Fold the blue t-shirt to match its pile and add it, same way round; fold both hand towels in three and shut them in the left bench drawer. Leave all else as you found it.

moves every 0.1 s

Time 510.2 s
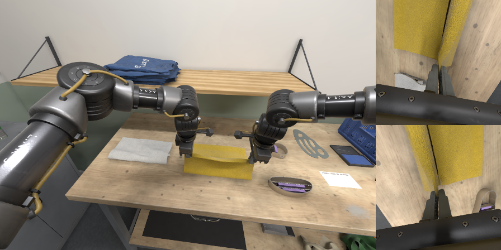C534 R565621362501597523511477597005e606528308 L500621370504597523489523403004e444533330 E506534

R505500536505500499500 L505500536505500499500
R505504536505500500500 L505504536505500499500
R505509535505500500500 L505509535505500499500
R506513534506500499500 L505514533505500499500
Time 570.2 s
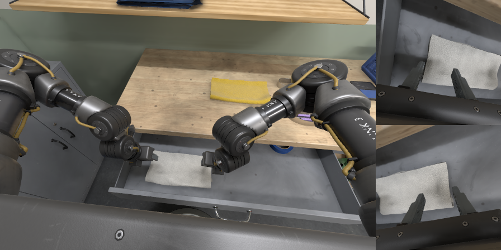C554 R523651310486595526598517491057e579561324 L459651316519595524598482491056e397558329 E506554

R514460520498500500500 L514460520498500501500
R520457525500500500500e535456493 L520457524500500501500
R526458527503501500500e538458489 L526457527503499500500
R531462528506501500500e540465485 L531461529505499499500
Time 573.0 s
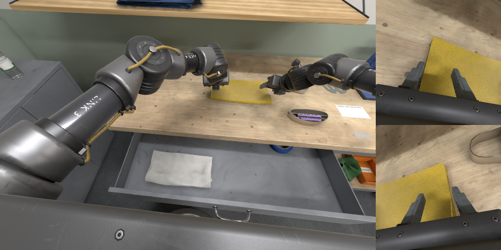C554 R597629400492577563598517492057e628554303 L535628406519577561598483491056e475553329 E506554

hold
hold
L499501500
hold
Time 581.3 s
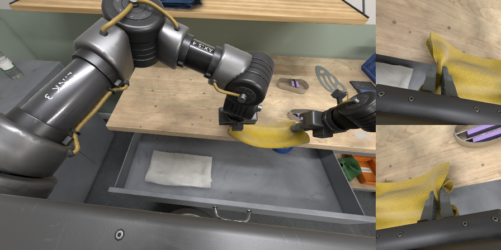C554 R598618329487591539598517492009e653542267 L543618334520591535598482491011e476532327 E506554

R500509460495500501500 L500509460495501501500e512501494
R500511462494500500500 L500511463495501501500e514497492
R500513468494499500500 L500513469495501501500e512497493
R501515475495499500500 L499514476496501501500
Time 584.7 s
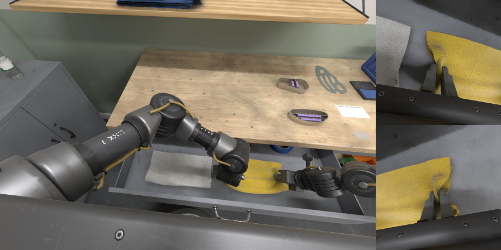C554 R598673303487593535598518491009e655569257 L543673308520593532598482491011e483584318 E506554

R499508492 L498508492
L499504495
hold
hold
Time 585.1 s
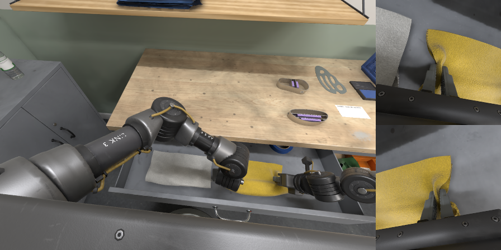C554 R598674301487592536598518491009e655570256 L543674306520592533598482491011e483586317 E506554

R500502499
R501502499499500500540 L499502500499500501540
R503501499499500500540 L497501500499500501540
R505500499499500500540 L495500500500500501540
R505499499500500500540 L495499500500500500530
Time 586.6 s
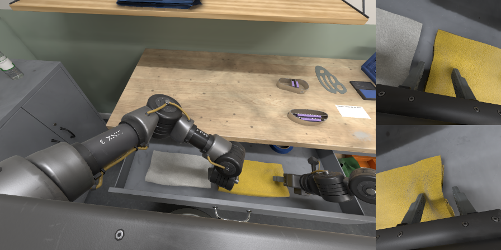C554 R603673301487593535598518491057e656567252 L539673306519593532598482491056e480586319 E506554

R499499500 L499499500
hold
hold
hold
R500494500499499500500 L500493500499500500500
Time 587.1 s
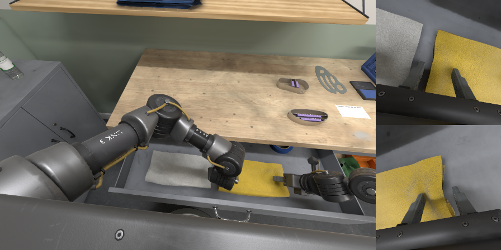C554 R602673301487593535598518491057e656567253 L539673306519593532598482491056e480585319 E506554

R500486500498499500500 L500486500498501500500
R500478500497499500500 L500478500497501500500
R499473500496500500500 L500473500496501501500e503473509
R499470501496500500500 L501469501496500501500e506465509
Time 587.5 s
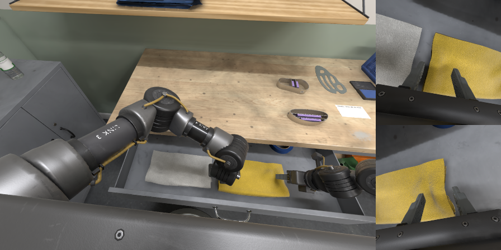C554 R602665301486594532598518491057e657563251 L539665306520594528598482491056e480579322 E506554

R499470501496499500500 L501470501497500501500e506463508
R500476501497499500500 L500476500497500500500e504467506
R500482501497500500500 L500482500498501500500e502477504
R499491501 L500491500e501488502
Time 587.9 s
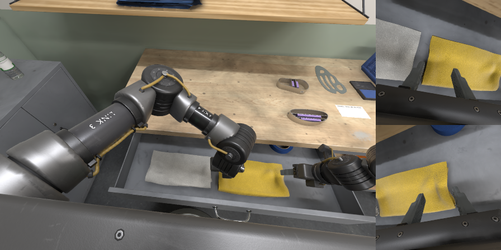C554 R602654301486595528598517491057e658558251 L539654307519595525598482491056e481566324 E506554

Le500496501
R500500500
hold
hold
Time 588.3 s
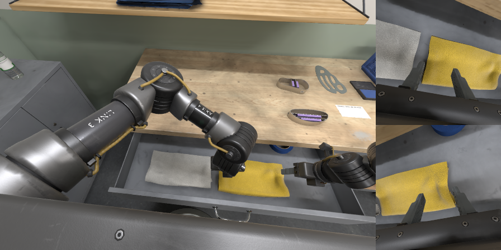C554 R602653301486595527598517491057e658558251 L539653307519595524598483491056e482565324 E506554

hold
R497494501500500500476 L495493503
R496488503499500499500 L490485507499500501500
R493481505 L483476512499500502500e488471510
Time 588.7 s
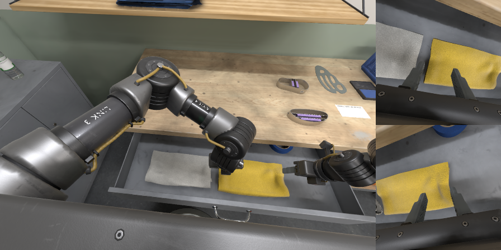C554 R601650302486596526598516491040e658557252 L536649309518595524598483491056e480562326 E506554

R491477506498499498500 L479472514499500502500e485461512
R490478505498499498500 L476471515499500502500e482460511
R489484503498498498500 L475475515499500502500e480462509
R488491502499492497500 L475479515500500502500e480467507
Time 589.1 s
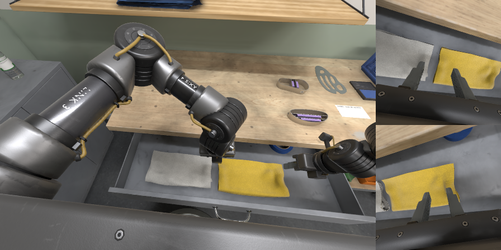C554 R597643304488596524599514493033e656554259 L526638315516596523599486491056e473547330 E506554

R487495501499485496500 L474482514502500502500
R486496501500482495500e492496523 L474483514502500502500
R485496501500481495500e491495524 L474483514502500502500
R484497501500481495500e490495525 L473484514502500502500e478481504
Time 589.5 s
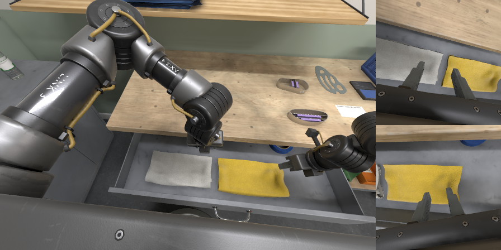C554 R591641304489597521598507519033e653552268 L516631320514596526599489491056e464537333 E506554

R484498501500482495500 L473485514502500501500e479474501
R483498501501482495500 L473484514502499501500e478472500
R482498501501482496500 L473485514502499502500e478478500
R482498502500481496500 L472486513502500502500
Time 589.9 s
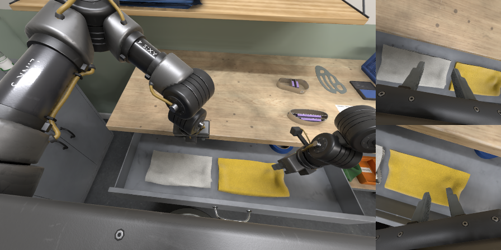C554 R584640304490598519590500544033e648551279 L504625326511595529599491491056e454527333 E506554

R481497502500481495500 L472487513502500502500
R480498502500482495500 L472487514502500502500
R479498501500482495500 L471488514503500501500
R479499501500482496500 L471488513503500501500
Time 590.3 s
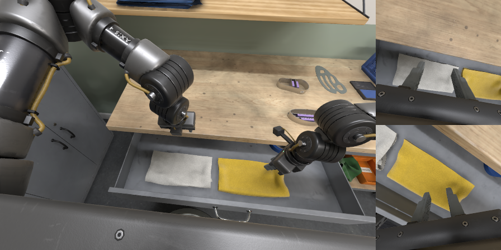C554 R576639305493598517574494566033e639550291 L492619331510594532599493490056e442522333 E506554

R479498502501482496500 L471489512502500502500
R478499502501482495500e470494531 L471490512502500502500
R476499502500481495500e465489533 L470491512502499502500e471490496
R475499501500481495500e463487531 L469493512502499502500
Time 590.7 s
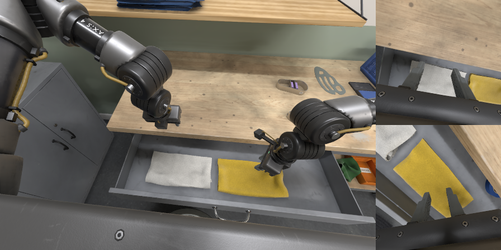C554 R566640306495599516554489584033e627548304 L480616336507593535599496491056e430519332 E506554

R476500501500482495500e462490528 L468494511502500501500
R474498502500482496500 L468492511503500501500
R474500501500482496500 L468495510502500502500
R473498502501481496500e458490522 L469495511502500502500
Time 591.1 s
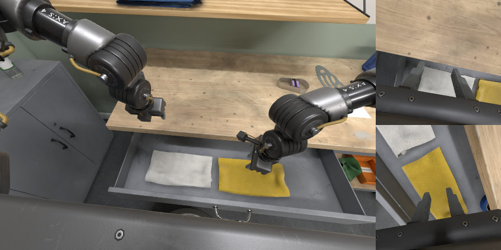C554 R556638306497599515529486595033e612544314 L467612341505592538600498490056e415517329 E506554

R473500502500482495500e453486522 L469497511502500502500
R477500502500486496500e461488516 L474498508502500501500
R483500501500489497500e475497509 L480500505502499501500
R492500500e487499504 L490500502
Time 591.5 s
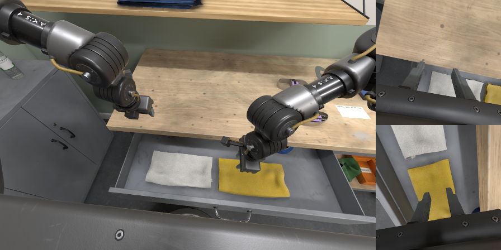C554 R548638307499599515509485598033e596540321 L457612344504591540600500491056e405518326 E506554

Re496499501
hold
L501501500
hold
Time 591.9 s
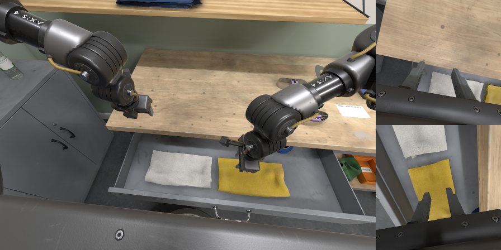C554 R547638307499599515509485598033e594540321 L457612344503591541600500491056e403518326 E506554

B493500500
B480500500
B465500500
B453500500
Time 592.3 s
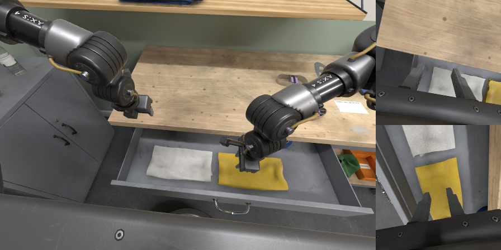C554 R547639306499599515509486599033e595540322 L457613343503592540600500491056e403518326 E506554

B445500500
B440500500
B438500501
B442500501
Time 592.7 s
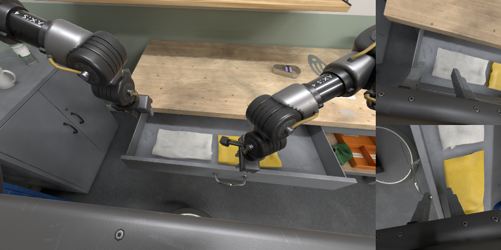C554 R547638307499599515509485598033e595540324 L457612344503591541600500491056e404518329 E506554

B448500500
B458500500
B471500500
B487500500
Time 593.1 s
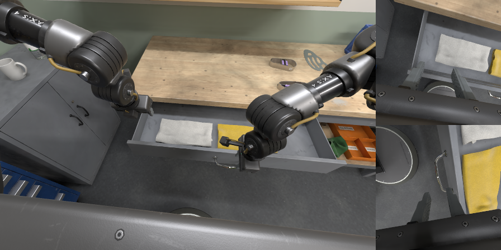C554 R547638308499599516509484598033e595540324 L457611345503591541600500491056e403518328 E506554

hold
hold
hold
hold
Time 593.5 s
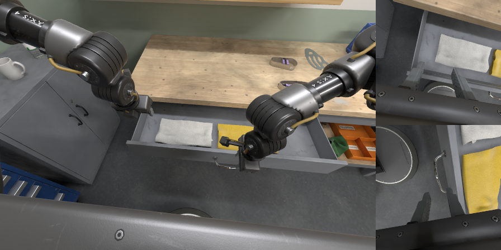C554 R547638306499599515509485598033e595540320 L457612344503591540600500491056e403518325 E506554

hold
hold
hold
R500505502
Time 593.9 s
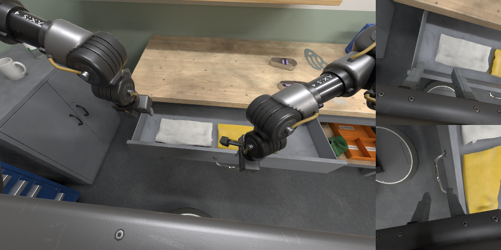C554 R547638307499599515509485598033e595540321 L457612344503591541600500491056e403518325 E506554

R501510501
R501517501
R501522503
R501524504501500500500
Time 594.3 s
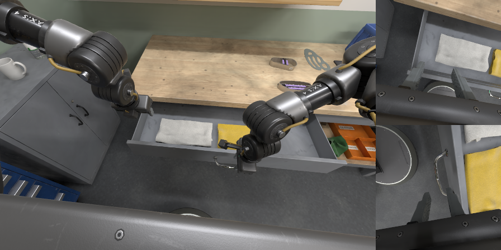C554 R547646308499599515509485598033e596547321 L457612344503591541600500491056e403518326 E506554

R501524504
R500524504
R500523504
R500523503
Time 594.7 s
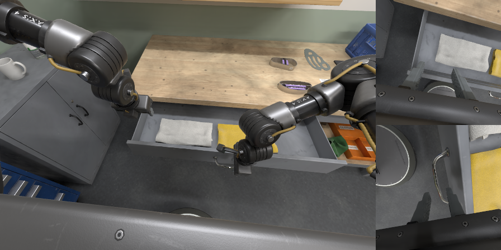C554 R548656310499599516509484598033e597557320 L457612344503591541600500491056e403518326 E506554

R500524503501500501500
R500524504
R501523504501500500500e501517497
R500519503
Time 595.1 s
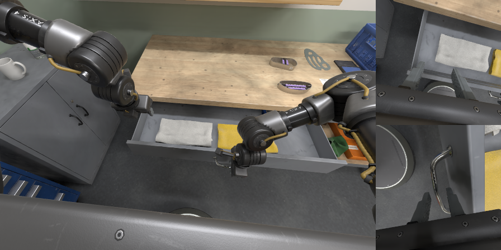C554 R548666311499599517509484598033e598565319 L457612344503591541600500491056e403518326 E506554

R499513502
R500506501
hold
R500500500
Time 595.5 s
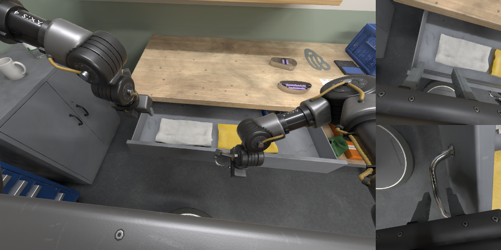C554 R548668312499599517509483598033e599568318 L457612344503591541600500491056e403518326 E506554

hold
R499500500500500500468
hold
hold
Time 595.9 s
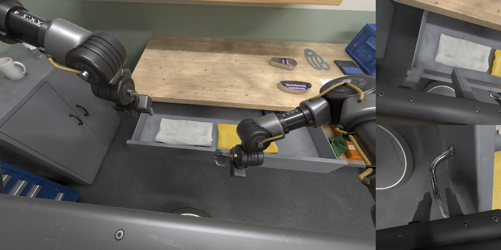C554 R547668312499599517509483598022e598568318 L457612344503591541600500491056e403518326 E506554

hold
hold
hold
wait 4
R501500506502501500500
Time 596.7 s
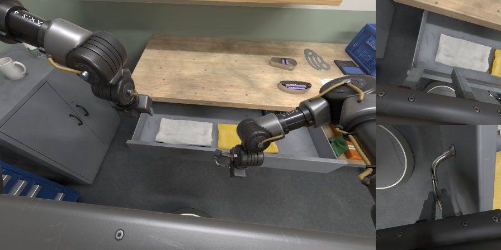C554 R547668312499599517508484598012e598568318 L457612344503591541600500491056e403518326 E506554

R502500513504501500500
R503499523507501500500
R504499529509501500500
R504500531510501500500
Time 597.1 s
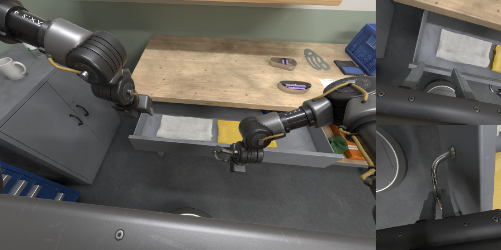C554 R548668320498597525508475597012e600568318 L457612344503591541600500491056e403518326 E506554

R504500531510501500500
R504500530510502500500
R504499530510502500500
R504499531511501500500
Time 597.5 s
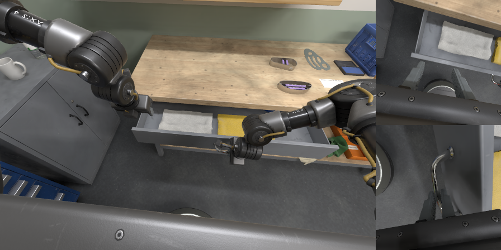C554 R549668331497593538508462592013e603569317 L457612344503591541600500491056e403518326 E506554

R504499531512501500500
R504500531512501500500
R504500530511501500500
R504499530512501500500e505501498
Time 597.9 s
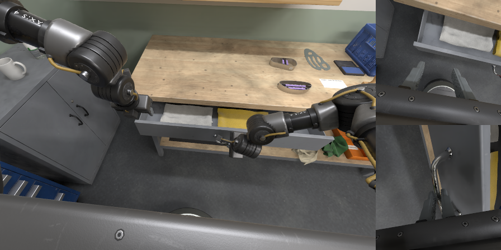C554 R550668343496585552507448585012e606571315 L457612344503591541600500491056e403518326 E506554

R503499530513501500500e505504497
R503499531513500500500e508508494
R503499530513500500500e510513491
R504499530513501500500e508515491
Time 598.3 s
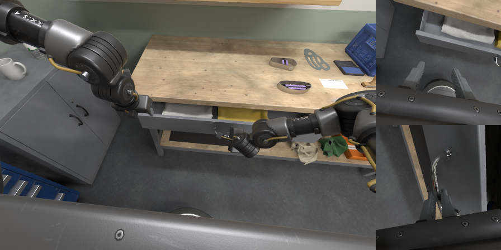C554 R551668355495574567505434575012e609574312 L457612344503591541600500491056e403518326 E506554

R504499529512501500500e504512494
R504499529512501500500e496507500
R504499529513501500500
R504499528512501500500
